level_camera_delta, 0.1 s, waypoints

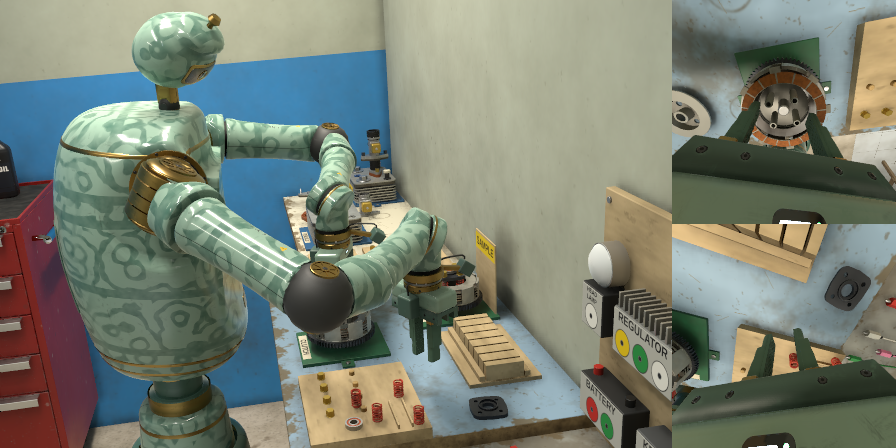R 109 601 1120, 1 100 1, 61 0 -79, 27. L -38 585 1307, 0 100 0, -24 0 -97, 64. Base. Camera 1519, -2 31 95, 100 7 0

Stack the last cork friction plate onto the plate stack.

R500499500 L500505500500501499503 B500500500
